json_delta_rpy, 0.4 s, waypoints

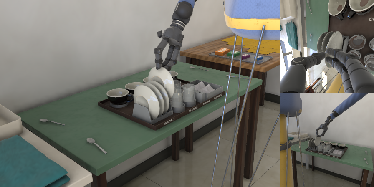R 436 -333 214, 28 52 -81, -39 -71 -59, 0, tips 0 -16 175, 15 6 174, -15 5 177. Base. Camera 144 954 618, 27 -89 -37, -96 -27 -5

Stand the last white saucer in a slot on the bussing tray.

{"arm": {"position": {"x": -2.8, "y": -4.9, "z": -46.0}, "rotation": {"roll": 0.0, "pitch": 0.3, "yaw": -0.7}, "thumb": {"thumb_x": 0.0, "thumb_y": 14.0, "thumb_z": -5.0}, "index": {"index_x": 0.0, "index_y": -18.0, "index_z": -11.0}, "middle": {"middle_x": 0.0, "middle_y": -15.9, "middle_z": -8.0}}, "base": {"forward": -0.1, "left": 0.0, "turn_left": 0.0}}
